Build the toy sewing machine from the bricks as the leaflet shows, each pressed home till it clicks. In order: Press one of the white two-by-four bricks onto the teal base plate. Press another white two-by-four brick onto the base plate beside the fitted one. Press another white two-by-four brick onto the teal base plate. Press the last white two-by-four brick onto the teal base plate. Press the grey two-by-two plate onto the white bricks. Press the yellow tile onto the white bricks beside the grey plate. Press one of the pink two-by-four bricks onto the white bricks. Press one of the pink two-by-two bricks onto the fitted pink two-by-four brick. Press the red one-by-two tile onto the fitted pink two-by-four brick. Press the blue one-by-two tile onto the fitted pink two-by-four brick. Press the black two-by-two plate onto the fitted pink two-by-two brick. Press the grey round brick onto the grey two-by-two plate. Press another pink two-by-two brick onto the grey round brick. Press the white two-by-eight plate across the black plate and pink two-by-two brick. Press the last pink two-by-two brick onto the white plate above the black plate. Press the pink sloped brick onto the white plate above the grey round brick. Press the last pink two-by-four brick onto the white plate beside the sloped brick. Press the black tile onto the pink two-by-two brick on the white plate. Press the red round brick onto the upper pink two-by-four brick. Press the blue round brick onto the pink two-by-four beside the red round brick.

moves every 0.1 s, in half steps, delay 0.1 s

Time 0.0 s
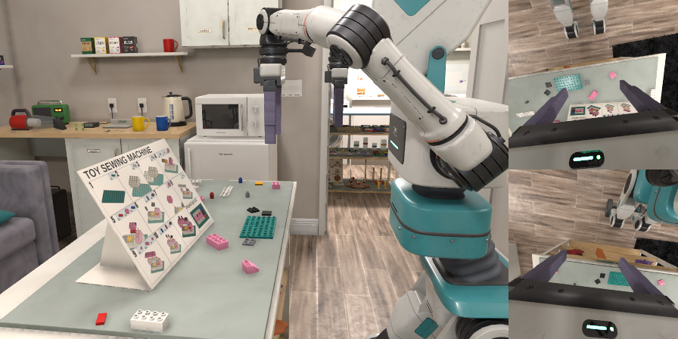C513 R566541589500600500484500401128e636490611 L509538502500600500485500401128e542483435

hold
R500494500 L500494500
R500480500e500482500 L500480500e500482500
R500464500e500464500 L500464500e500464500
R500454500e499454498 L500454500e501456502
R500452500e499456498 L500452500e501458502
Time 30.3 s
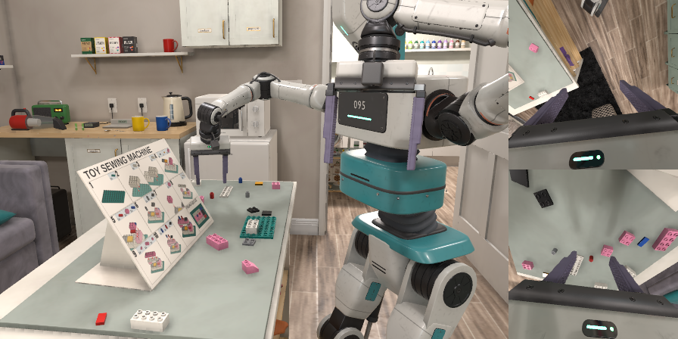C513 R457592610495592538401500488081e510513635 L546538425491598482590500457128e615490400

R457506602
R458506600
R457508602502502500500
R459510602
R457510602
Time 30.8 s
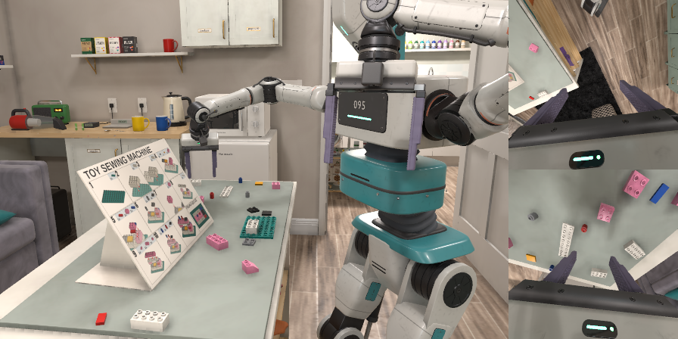C513 R445595638496592538401500489081e515517641 L546538425491598482590500457128e615490400

R457512602
R460514596
R462516588
R467518573502500502500
R473520556
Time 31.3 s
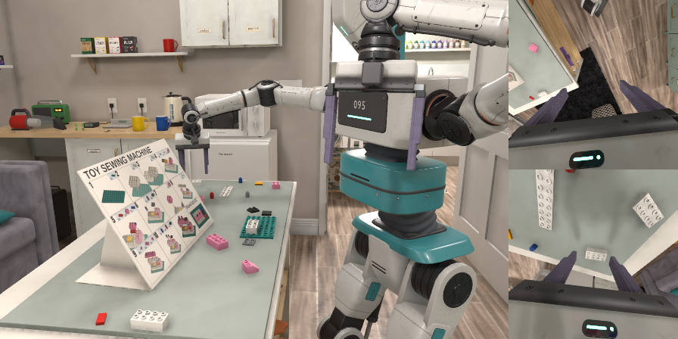C513 R436598660496592538401500490081e512519638 L546538425491598482590500457128e615490400

R481518533
R491516516
R497510505500502500500
R498506502
hold
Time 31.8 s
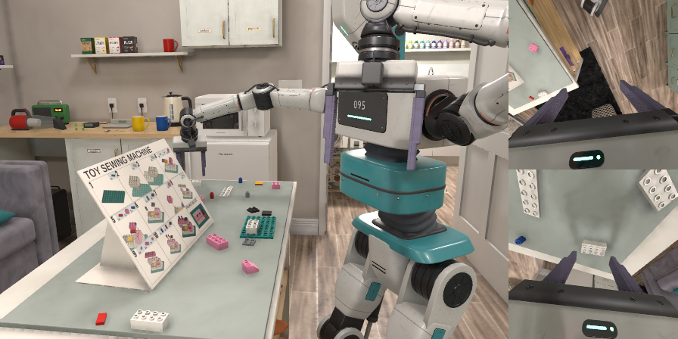C513 R434602665497592539400500490081e509521635 L546538425491598482590500457128e615490400

hold
hold
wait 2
R504520501
R506538501500502500500
R506538501
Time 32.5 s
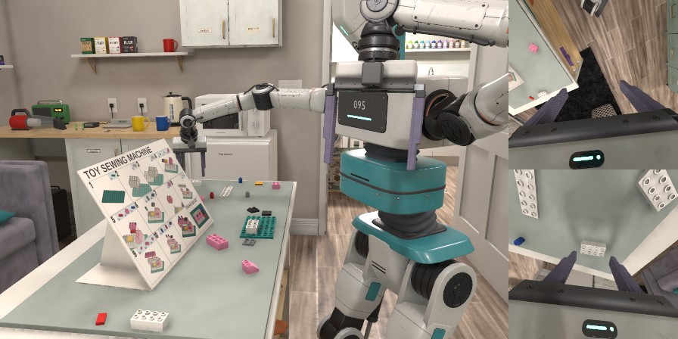C513 R434605665497592539400500491081e509523635 L546538425491598482590500457128e615490400

R502526498
R500514498
R498506500
R498502500
hold
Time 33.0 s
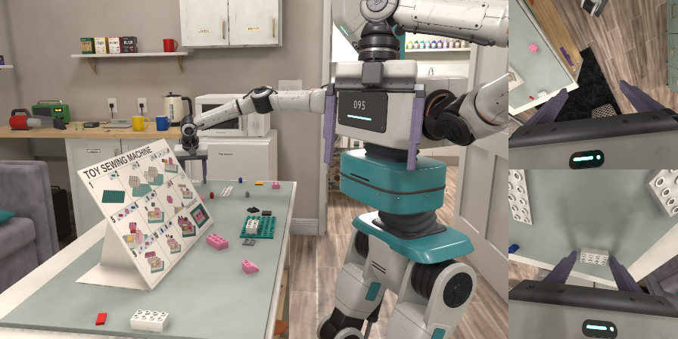C513 R435610665497592539400500491081e508524634 L546538425491598482590500457128e615490400

R500500500500500500460
R500500500500500500460
R500500500500500500460
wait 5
R500500500500500500460
R500500500500500500490
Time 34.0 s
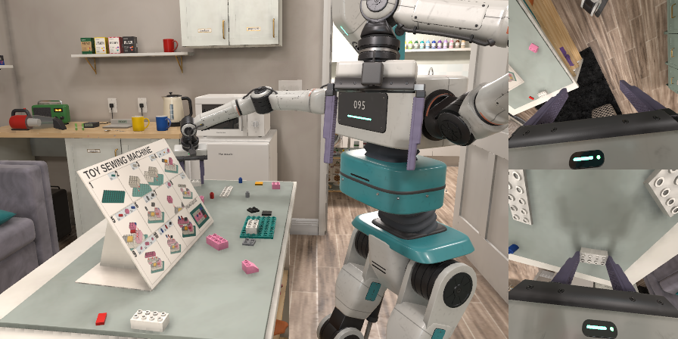C513 R435610665497592539400500491063e508524634 L546538425491598482590500457128e615490400

R500500500500500500490
R500500500500500500490
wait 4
R516484503500506500500
R535470501500514500500
R561466482500520500500
R580470459500526500500
R585476440500530500500
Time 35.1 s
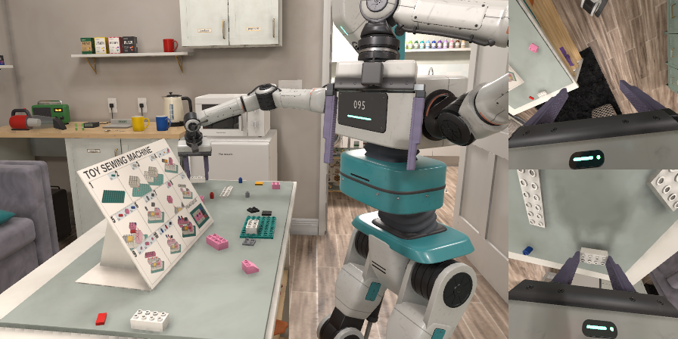C513 R444604663500592539400499503063e518521643 L546538425491598482590500457128e615490400

R582480427498532498500
R578484416498534498500
R575486411498536498500
R571488408500538498500
R570490406498538498500e493490495 Le500500500
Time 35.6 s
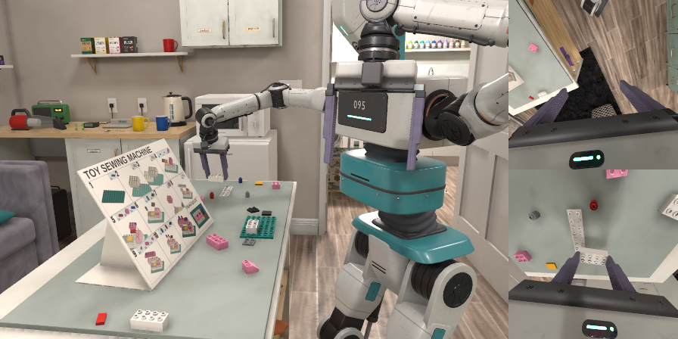C513 R467599639513592537407498536063e524522648 L546538425491598482590500457128e615489400

R566492403498540498500
R564492403498542498500
R563494400498542498500
R559494398498542498500
R560494396498544498500
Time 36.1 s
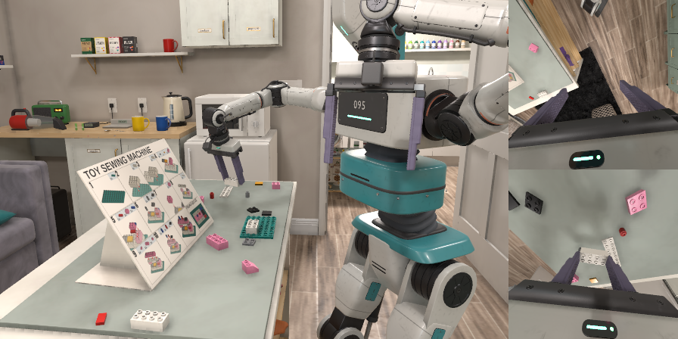C513 R484597613525592529427499568063e520519644 L546538425491598482590500457128e615489400

R558496395498544498500
R554498394498542498500e467486471
R552498392498542498500e465486469
R549498389498542500500e466490467
R547500389498540500500e465490462
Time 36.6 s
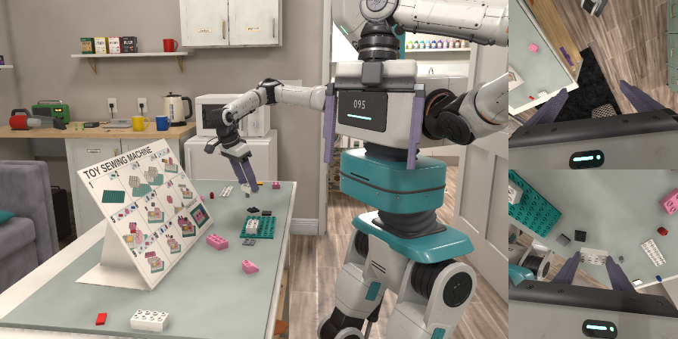C513 R497596588534592519455499589063e511517637 L546537425491598482590500457128e615489400

R543500388498538500500e462490456
R541502388496536499500e461490449
R535504387496536499500
R529506385498534500500
R517512385498532498500
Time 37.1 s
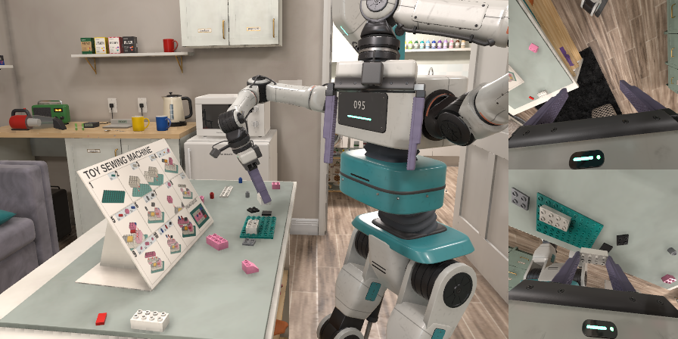C513 R508596555538592505490499600063e500514622 L546537425491598482590500457128e615489400

R505516391498530500500
R491524415498528500500
R479530441498524500500
R482534468496514499500
R492530488
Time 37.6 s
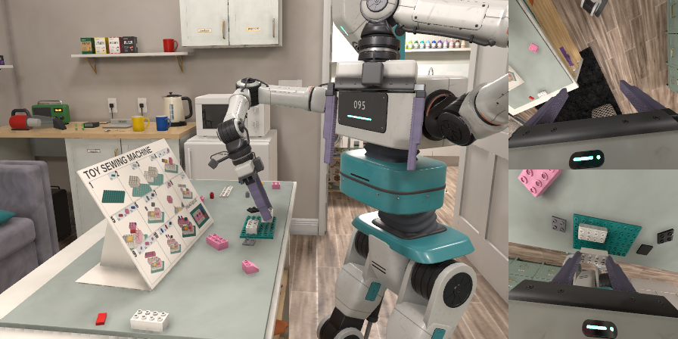C513 R506602536539592496512499599063e493517609 L546538425491598482590500457128e615489400

R498520498
R500510500
R500504500
hold
hold
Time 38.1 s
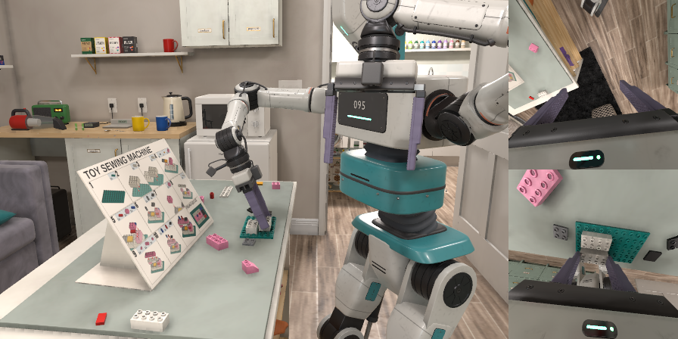C513 R506606536539592495512500599063e493519609 L546538425491598482590500457128e615490400

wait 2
R496502501502498502500
R492504500
R492506500
hold
R498504500
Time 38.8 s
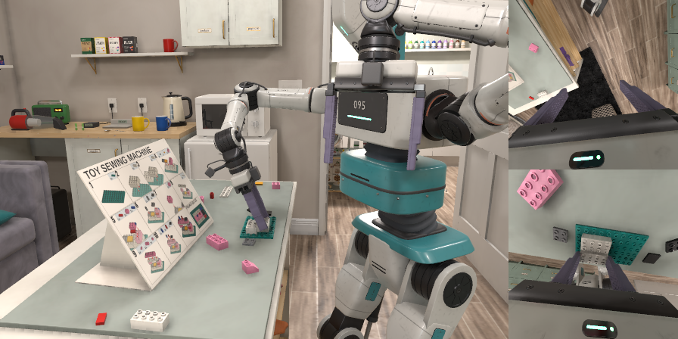C513 R505607536538592496511500599063e493519608 L546538425491598482590500457128e615490400

R498506500
R500508500
R500510500
R500514500
R500518500
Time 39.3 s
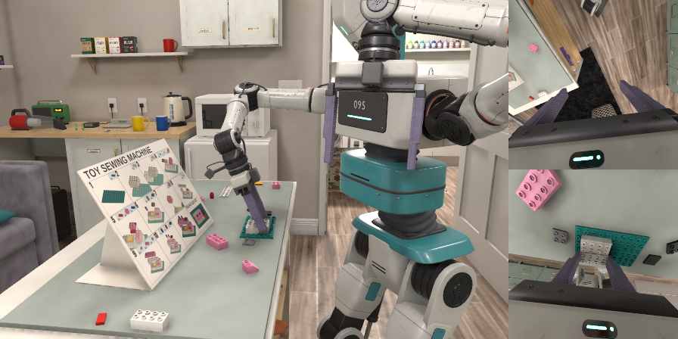C513 R504608536538592496511500599063e493520607 L546537425491598482590500457128e615489400

R500522500
R500526500
hold
hold
R500510500e499496496
R502502500
